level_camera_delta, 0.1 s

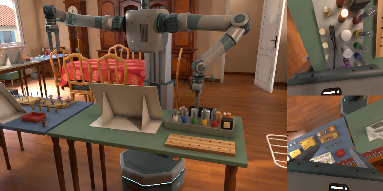R -632 157 1681, 0 100 0, 64 0 -77, 128. L 312 501 1334, 0 100 0, -38 0 -92, 4. Base. Camera 1394, -1 29 96, 100 2 0

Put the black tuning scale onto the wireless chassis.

R500500500500500500500 L500502500500500500522 B500500500
